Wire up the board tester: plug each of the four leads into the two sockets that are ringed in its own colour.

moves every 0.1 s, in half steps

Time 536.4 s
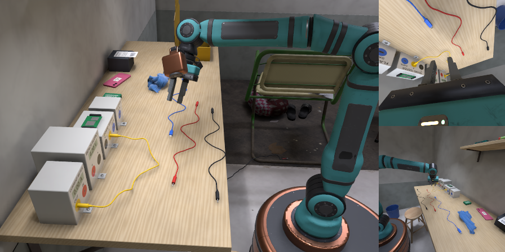C534 R491634487478586454591501458028

R501604572502456498500
R482622534502458498500
R473618509502462498500
R475592497502468500500
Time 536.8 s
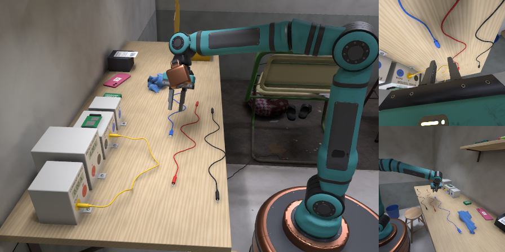C534 R490651496490586450598500480028

R483566494502474500500
R489540495502482500500
R496522497
R498508498500494500500
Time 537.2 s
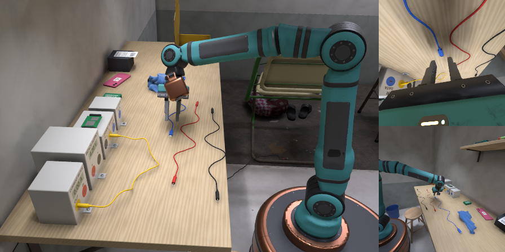C534 R487660495496587450600500492028

R500502498
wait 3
R502498500
hold
hold
R502500498
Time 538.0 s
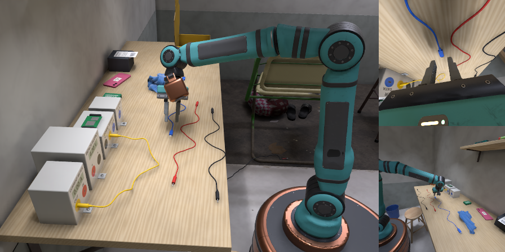C534 R487661495496587450600500493028

hold
hold
hold
hold
R501516490500502500500
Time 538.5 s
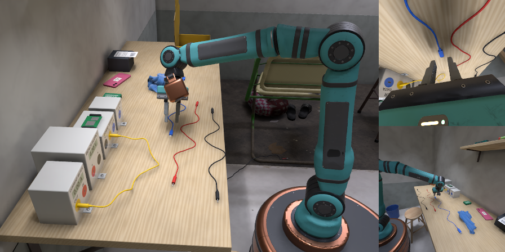C534 R487661495496587450600500493028

R500534484
R500548480
R500546482500502500500
R501534488
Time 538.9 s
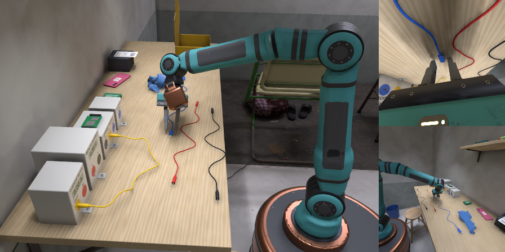C534 R487668492496587450600500492028

R501522494
hold
hold
R502500500
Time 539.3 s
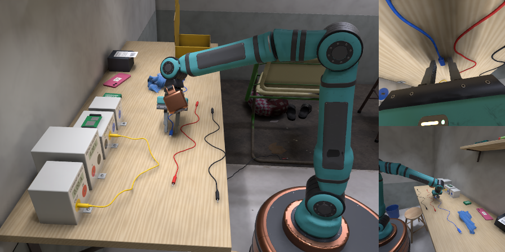C534 R486670492496587450600500491028

R502498500500500500472
hold
hold
R502498498
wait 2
